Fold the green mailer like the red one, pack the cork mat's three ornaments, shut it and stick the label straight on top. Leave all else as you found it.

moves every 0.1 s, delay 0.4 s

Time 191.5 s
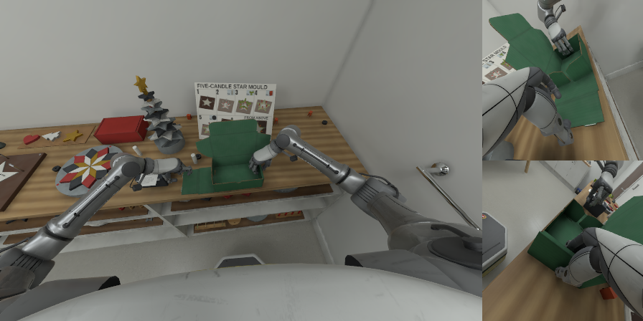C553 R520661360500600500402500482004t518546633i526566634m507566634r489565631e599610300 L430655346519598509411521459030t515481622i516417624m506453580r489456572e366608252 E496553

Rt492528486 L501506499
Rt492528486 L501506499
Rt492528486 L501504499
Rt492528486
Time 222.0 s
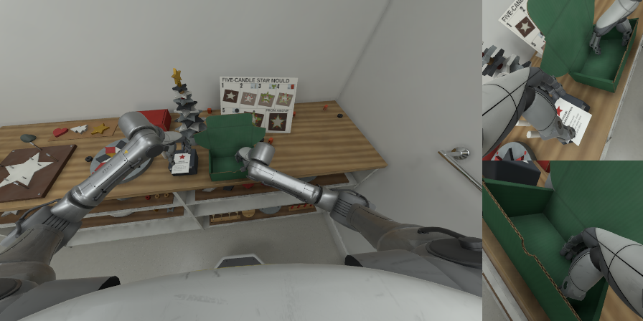C553 R500664369500600501448499586069t512508634i525594635m506593635r489594632e584621296 L432631359493599487454486413069t512491634i525407635m506407635r489406631e372604277 E496553

Rm501507501 L499504538
Rt501503499m501508501 L511502527
L521501516
L526501508
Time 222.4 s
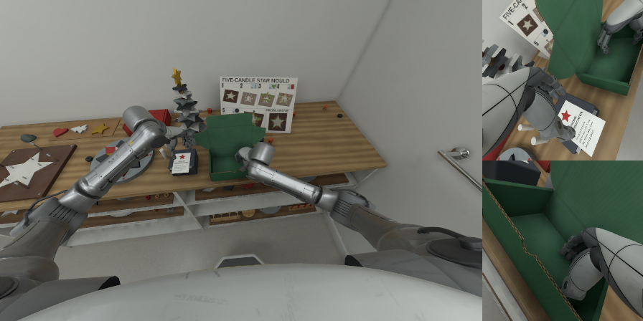C553 R500664369500600501448499586069t512508634i525594635m506593635r489594632e584621296 L431632369493599487454485413069t512492634i525407635m506407635r489406631e375603283 E496553

L525501502501499499500
Rm501508502 L513501490500496496500
Rt500503501i500499500 L503502480499492492500
L502502474499490490500
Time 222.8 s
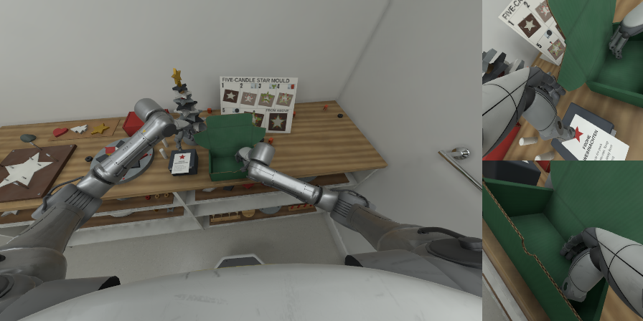C553 R500664369500600501448499586070t512508633i525594635m506593635r489594632e584621295 L436633379493599487454485413069t512492634i525407635m506407635r489406631e381601292 E496553

L508502474500489490500
Rm501509502 L512502480502489492500
L513503485504489494500i501503500e511522479
L514503487505490496500
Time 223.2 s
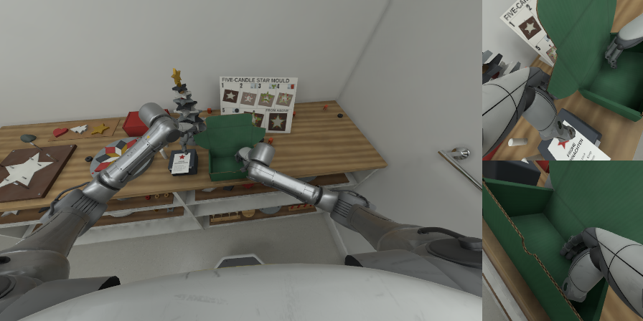C553 R500664369500600501448499586069t512508633i525594635m507593635r489594632e584622295 L441634374502599486460488409069t512492634i525405635m506407635r489406631e383605290 E496553

L515502488505490496500i502503500
L517502491506491496500i502503500
L517503493507491497500i502504500
Rm500510502 L518503493507491497500
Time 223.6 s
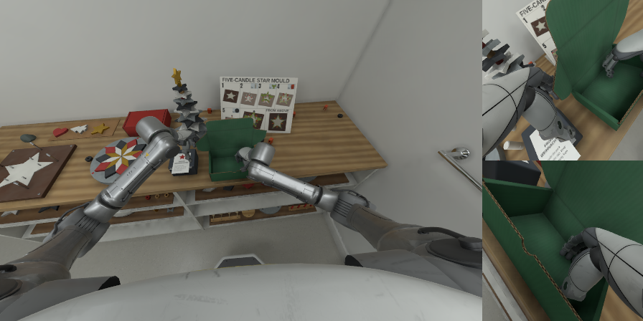C553 R500664369500600501448499586069t512508634i525594635m507593635r489594632e585621296 L446635366515599492475496403070t512492634i524405635m506407635r489406631e385614279 E496553

Rt501503501 L518503494508492497500
L517504497509493498500
L517505500510493499500
L517505501510493499500
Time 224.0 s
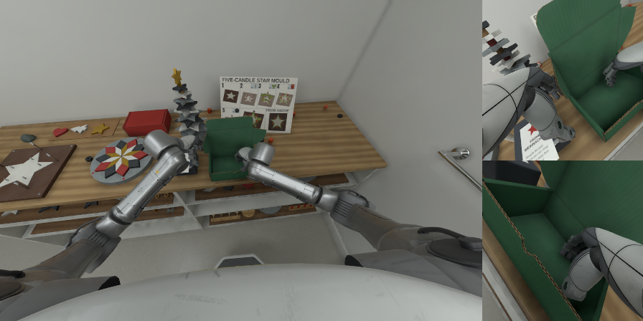C553 R500664369500600501448499586069t512508634i525594635m507593635r489594632e584621296 L452636363520598503490506401069t512492634i525407635m506407635r489406631e391622271 E496553

L518506503511494499500i502500501
L520507507515494500500i502499501
L521508512517494501500
Rt500502499 L519507516516496501500i501498500
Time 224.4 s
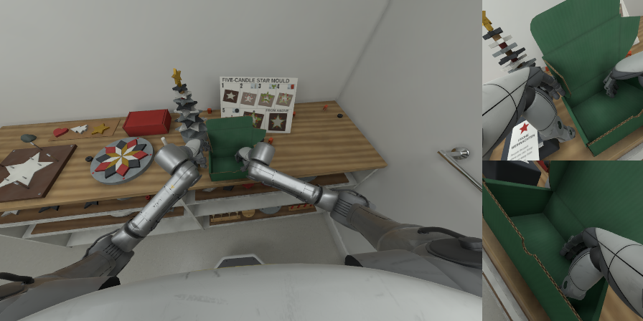C553 R500664369500600501448499585069t512509634i525594635m506593635r489594632e584621296 L459638363522596519502519402068t512492634i525409635m506407635r489406631e400630264 E496553

Rm501510501 L514506520513499502500i501497500
L507505525509501502500i500497499e508500510
L502502522505501501500i500496499e502498513
L499500502500500500500e499499501
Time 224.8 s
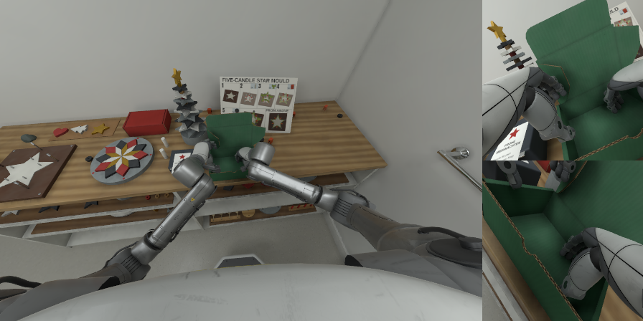C553 R500663369500600501448499585068t512509635i525594635m506594636r489594632e584621296 L466640368519589541511539409068t512492634i526409636m506407635r489406631e413636256 E496553

L498498481496500499500i499499500m501498500e494500491
Rt500502501 L492496473490500498500m500498500
L486494476485501498500
L483494483484505500500
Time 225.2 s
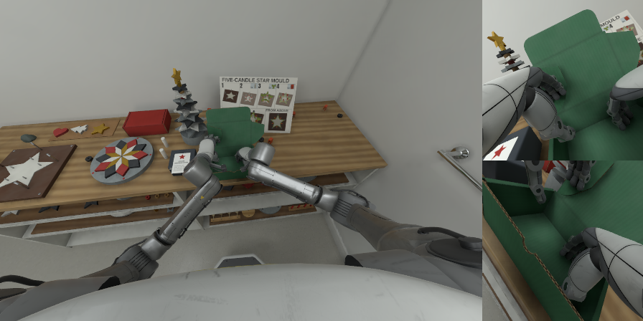C553 R500664369500600501448499586069t512509633i525594635m506594635r489594632e584621296 L469641376518585550510549413068t512492634i526407635m506409635r489406631e418637258 E496553

Rt500500501 L483494488484508501500
Rm500507501 L483494489485509501500
Rm500507502 L483492486485509501500
Rt500499500m500507501 L483487478485510502500
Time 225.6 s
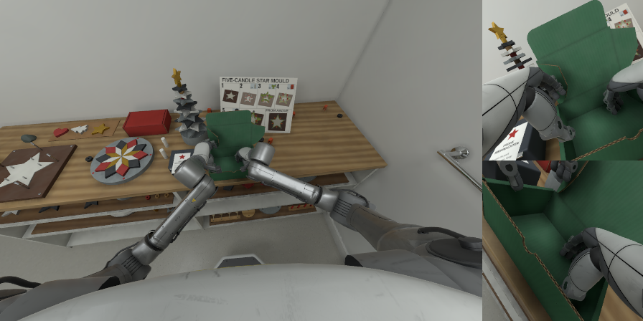C553 R500664369500600501448499586069t512509634i525593635m507595635r489594632e584621296 L465639366520591537510535407069t512492634i525406635m506406635r489406631e413636256 E496553

Rt500504499i500497500m500500501 L486485475487509502500
Rt500511499i500493500m500497500 L492490484i500501500
Rt501516499i499491500m500494500
Rt501514500i500494500
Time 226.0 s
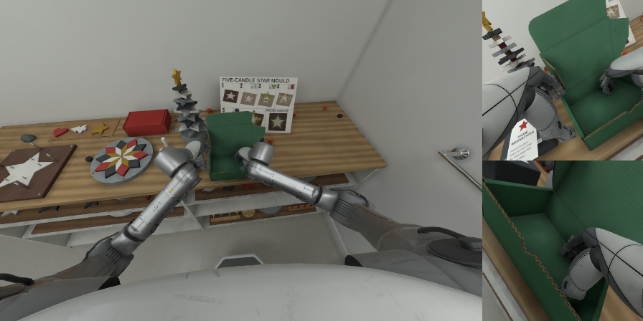C553 R500664369500600501448500586070t512508634i525593635m506596635r489594632e584621296 L458637359522597513498514401069t512492634i525406635m506406635r489406631e401631262 E496553

Rt500510500i500498500m500495500 L500500500
Rt500505500i500501500m500498500
Rt500503500
Rt500501500i500502500 L499501501
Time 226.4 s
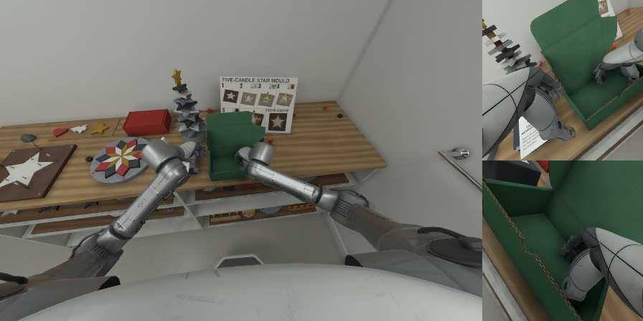C553 R500664369500600501448499585066t512510634i525590635m506595635r489594632e584621296 L455634353521598504491506401069t512492634i525407635m506406635r489406631e394627264 E496553

Ri500503500m500500501
Rt499500500
hold
Rt500499500i500504500
R502508498m500501500
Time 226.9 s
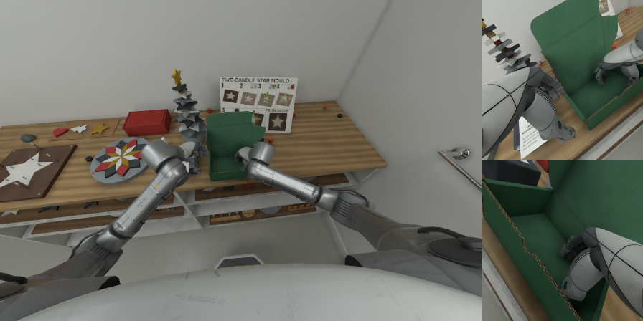C553 R500664369500600500448500585063t512511634i525589635m506592635r489594632e584621296 L454634353521598504492506401069t512492634i525407635m506406635r489406631e394627264 E496553

R501493498 L508501498499503504500
R501471498e505491510 L519502495498507510500
R502452500t500498500e507485517 L527502493499509513500
R505446499i500501500e507482520 L531502492499509514500
R516452498498497499500 L536504495499509510500
R531461500496494497500 L541506503500509505500
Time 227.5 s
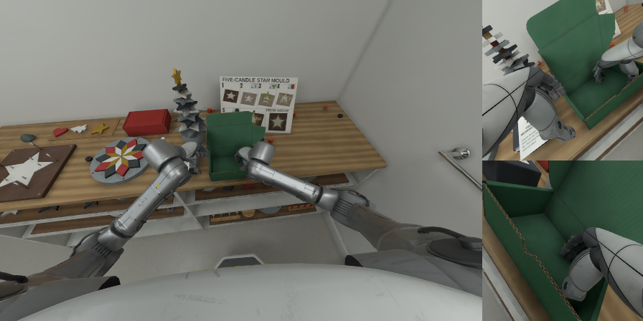C553 R500661368500600500448500586067t512510634i525592635m506593635r489594632e585621296 L457635352517598502488504401069t512492634i525407635m506406635r489406631e394626265 E496553

R542470501495492496500 L531508517500506502500
R547475501494490496500 L513509531500503500500
R549480502494491496500 L499517534
R550485503495493496500 L493525528e497495505
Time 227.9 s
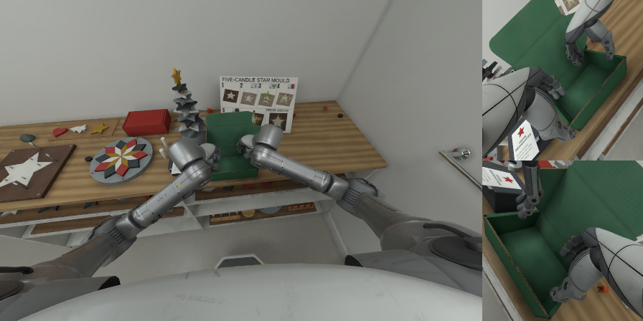C553 R504641368501600499446502584068t512509634i525593635m506593635r489594632e589614302 L470636350501600500475500403069t512492634i525407635m506406635r489406631e401625275 E496553

R551491506497495497500 L493533516
R551497508 L496538505
R536500506 L498539499
R515500502 L499535499501500500500
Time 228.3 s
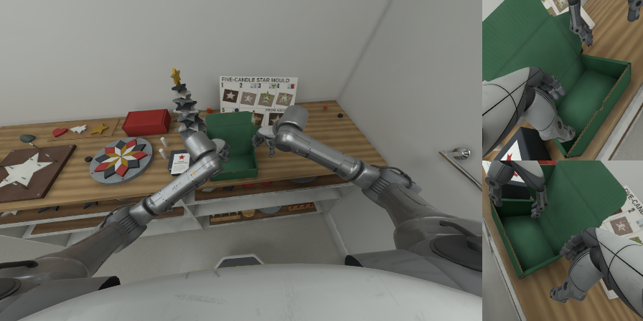C553 R524632369507599492436511576069t512508634i525593635m506593635r489594632e604602304 L475643362499600499470499405069t512492634i525407635m506406635r489406631e406623283 E496553

L498529499
R498499500 L497521499
L498512499
Li500499500
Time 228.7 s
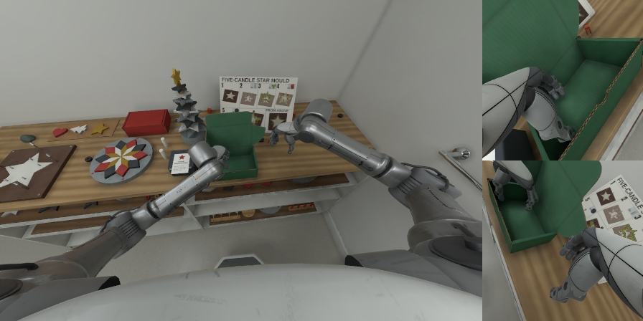C553 R542631372509599490434513574069t512508634i525593635m506593635r489594632e617594299 L474658365500600499470499404069t512492634i525407635m506406635r489406631e406625280 E496553

hold
L498509498i500499500m500500501
Lt500499500
Li500498500
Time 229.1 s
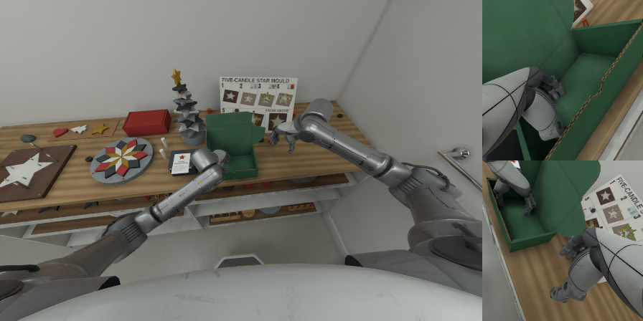C553 R542631372509599490434514574069t512508634i525593635m506593635r489594632e617594300 L474664366500600501470500405069t512492634i525407635m506407635r489406631e407627278 E496553

Lm500499501
R497499500
Li500497500
hold
R499500500 Lt500498500
Lt500498501i500497501
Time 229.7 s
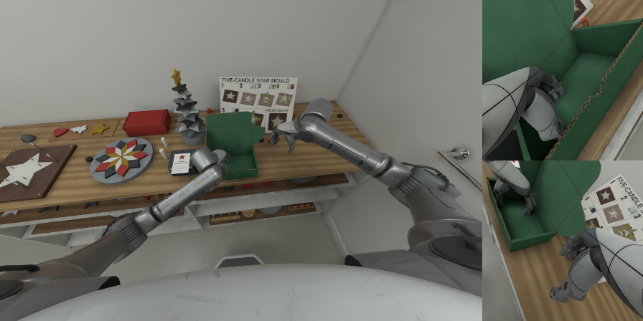C553 R542631372509599490434514574069t512508634i525593635m506593635r489594632e617594300 L474664366500600501470501405069t512492634i525408635m506407635r489406631e407627278 E496553

R499500505 Lm501498502
R497502521
R494504535 Lt500498500
R493504542 Lt500497500m500501500
R490503538 Lt500490500i500504500m500503500
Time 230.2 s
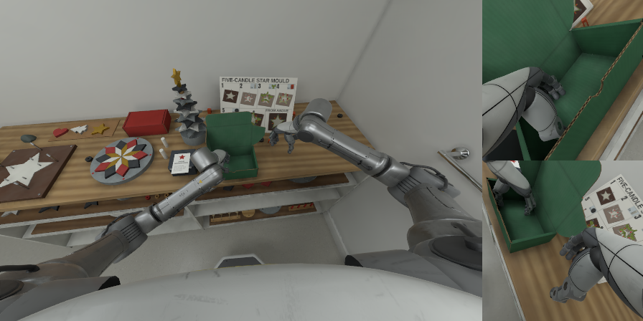C553 R542631372509599490434514574069t512508634i525593635m506593635r489594632e617594300 L474664366500600501470501405069t512492634i525407635m506407635r489406631e407627278 E496553

R483502524 Lt501481498i500508499m500505499
R475501512 Lt501480498i499509499
R472500504 Lt501481499
R475500498500501501500 Lt500489500i500508500m500500501
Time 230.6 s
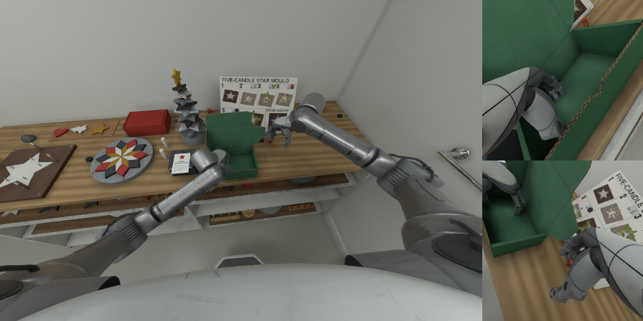C553 R540633385509599489434514574069t512508634i525593635m506593635r489594632e610593308 L474664366500600501470501405070t512492634i525405636m507407635r489406631e407627278 E496553

R489500489498505504500 Lt499496500i500504500m500498500
R501501480497508507500 Lt499500500i500501500m500497500
R504502474497510510500 Lt499502500m500496500
R499502473498511510500 Lt499503500i500499500
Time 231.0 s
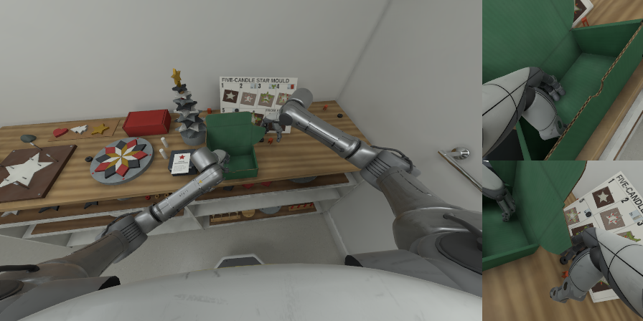C553 R531634392509599490434514574069t512508634i525593635m506593635r489594632e601593314 L474664366500600500470500405059t513485633i524408635m507412635r489406631e407627278 E496553

R494503477500511508500 Li500498501
R490502482502511506500i501498501 Lt499503501m500498501
R488502484503510505500 Lt499504501i501497501
R487502485504509505500i502497501
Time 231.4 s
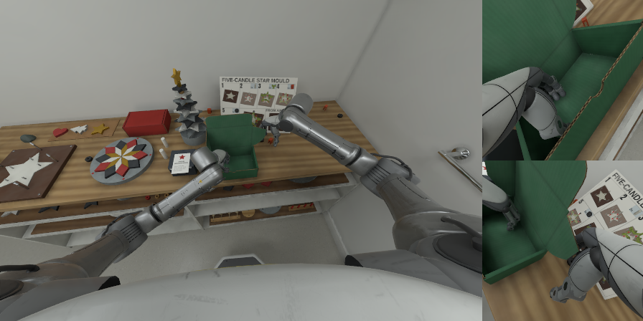C553 R528634385499599486441511580069t512508634i524595635m506593635r489594632e604598309 L474664366500600500470500405059t513485634i524411635m507410635r489406631e407627278 E496553

R486503487505509505500 Li501496500
R484503489506509505500i503498500 Lt499505500
R484503489506509505500
R483503490507508505500
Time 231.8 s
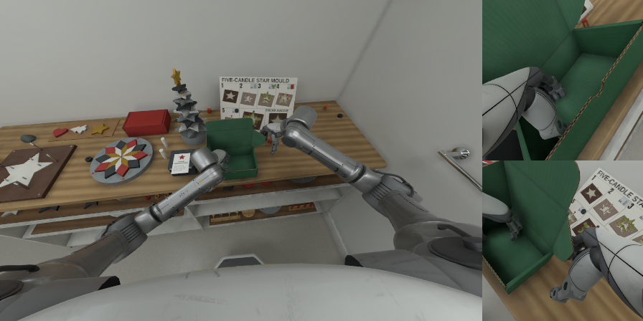C553 R525635377487599490455503589069t512508634i523595636m506593635r489594632e605607299 L474664366500600501470500405060t513485634i524411636m507408635r489406631e407627278 E496553

R483504493508507504500 L498509497
R483504495510507503500i501500500
R483505496510507503500
R481505498511506504500
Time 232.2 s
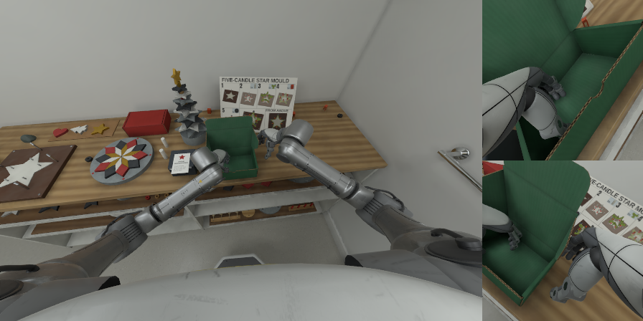C553 R520637372478598500468493595068t512508634i525593636m506593635r489594632e600616291 L474664366500600500470500405060t513486634i524411635m507408635r489406631e407627278 E496553

R478506502514506504500
R476507507516506503500i501501499
R477507511515504502500i501502499
R481506516513501501500e478509493
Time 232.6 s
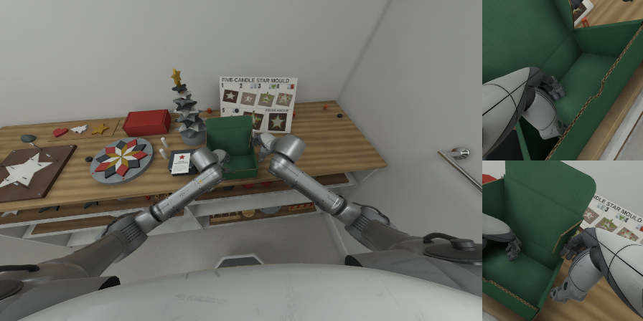C553 R514638371474596514479481596068t512508634i525592636m506593635r489594632e592625282 L474664366500600501470500405060t513486634i524411635m507408635r489406631e407627278 E496553

R486505523510499501500i501504500e485503505
R492503520506499501500e490500509
R499501500500500500500m501502501
R506498482495500499500m501503501
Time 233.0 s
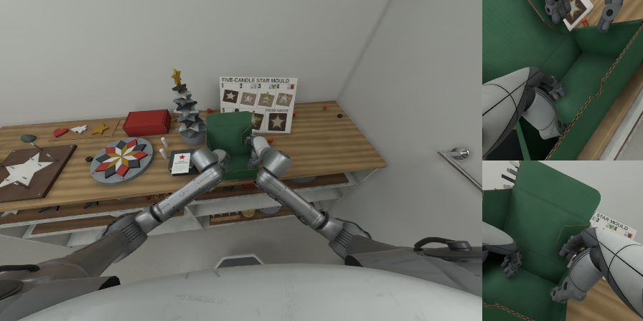C553 R505640374471588537490459591068t512508634i525591635m506593635r489594632e580634273 L474664366500600501470500405060t513485634i525410635m507408635r489406631e407627278 E496553

R514496477489500498500i500501501
R519494480485499498500
R520494487484495497500i499500500
R520494491485492495500m500499500
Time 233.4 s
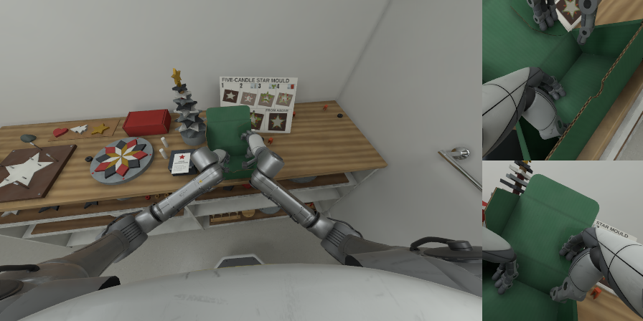C553 R502641380470585544490451587069t512508634i526594635m506592635r489594632e576634273 L474664366500600501470500405060t513486634i525410635m507408635r489406631e407627278 E496553

R520493493486491495500i499500500
R520491489486490495500
R522487480486490495500e535472519
R520485476488492495500e532474513
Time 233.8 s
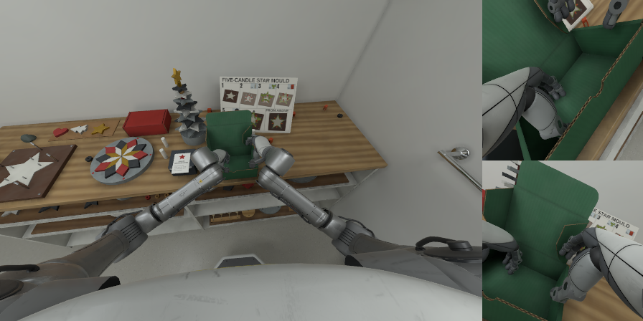C553 R509639372472592528487467594070t512508634i526594636m507594636r489594632e586631276 L474664366500600501470500405060t513485634i525410635m507407635r489406631e407627278 E496553

R512491484493495497500e518485507
hold
hold
R499499500
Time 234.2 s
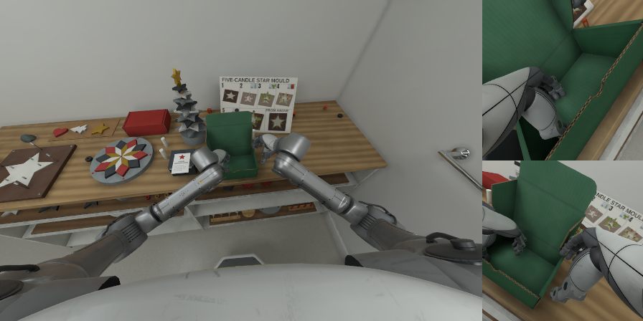C553 R518636365476597506472488595069t512508634i525594636m507594636r489594632e600621284 L474664366500600501470501405060t513485634i525410635m507408635r489406631e407627278 E496553

hold
R500494499t500503501i500499500m500497500r500498500
R502479500t501507501i500495500m500494500r500494500
R503464500t502510501i500492500m500491500r500491500
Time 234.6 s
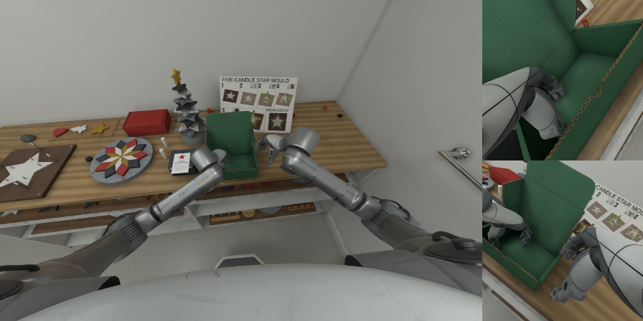C553 R521634361478598499468494595069t512508634i525594636m507594636r489594632e604617285 L474664366500600501470501405060t513485634i525410635m507408635r489406631e407627278 E496553

R503457500t502510500i500490500m500490500r500490500
R502457500t502509500i500490500m500489500r500490500
R501457501t502509500i500489500r500489500
R499457503499500501500t501503500i500494500m500494500r500494500
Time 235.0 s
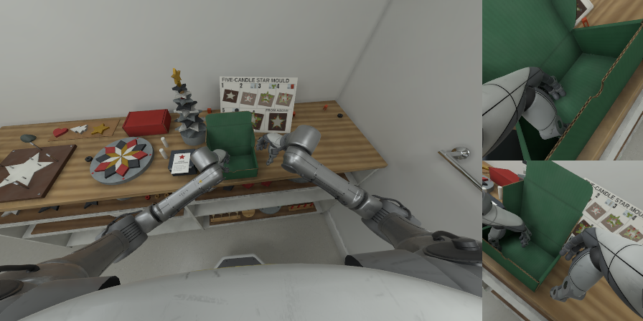C553 R521630361478598499468494595064t512511634i525593636m507591636r489592632e605616287 L474664366500600501470501405060t513485634i525410635m507408635r489406631e407627278 E496553

R495458507499501503500t501504500i500494500m500496500r500496500
R490461511499501505500t500504499i500496499m500498499
R484465514499501507500t500501500i500498500m500499500
R479469517500501509500t500501500
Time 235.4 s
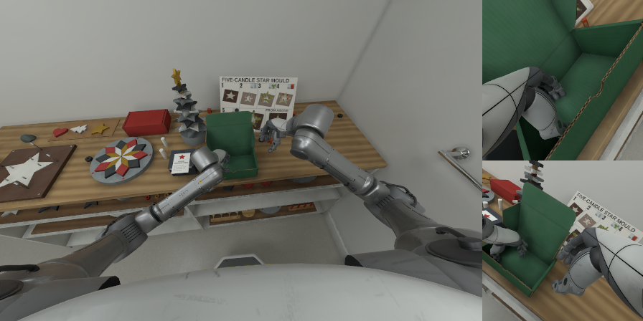C553 R522612361478598499468494595039t514523635i525580636m507578636r489579632e606608296 L474664366500600501470501405060t513485634i525410635m507408635r489406631e407627278 E496553

R475472520500502510500
R474476522499502511500
R471483523499502512500
R470491524499503513500
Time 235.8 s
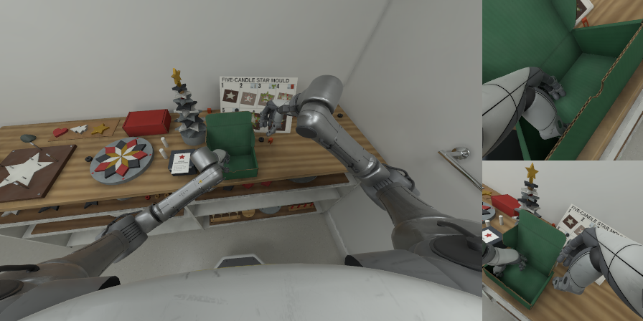C553 R519595366471596498470493595030t515527634i525573635m507574635r489575632e602601307 L474664366500600501470501405060t513485634i525410635m507408635r489406631e407627278 E496553

R469500525500503514500
R469507526500503514500
R469512525500503513500
R473512522500503511500
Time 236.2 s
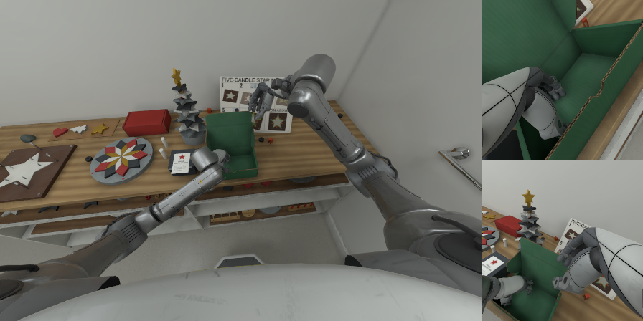C553 R507585375457590497473490596031t515527634i525574636m507574636r489575632e593600315 L474664366500600501470501405060t513485634i525410635m507408635r489406631e407627278 E496553

R484508512500502507500
R495503503
hold
hold
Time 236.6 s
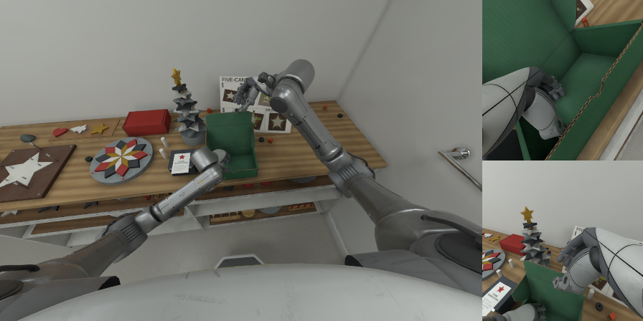C553 R493586386440580498479487597031t515527634i525574636m507574636r489575632e581605316 L474664366500600501470501405060t513485634i525410635m507408635r489406631e407627278 E496553

hold
hold
hold
hold
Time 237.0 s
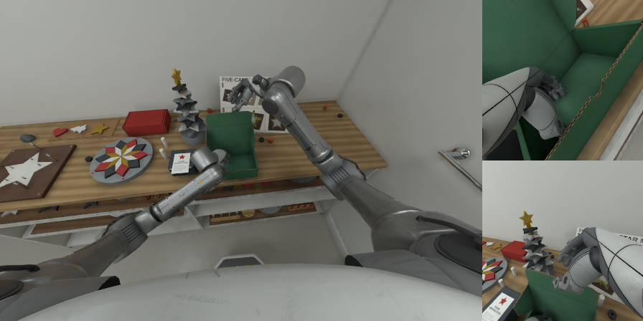C553 R489588389435576498482486597031t515527634i525574636m507574636r489575632e577607315 L474664366500600501470501405060t513485634i525410635m507408635r489406631e408627278 E496553

R500513500
R499525500
R499529500
R500527500
R500517500
hold
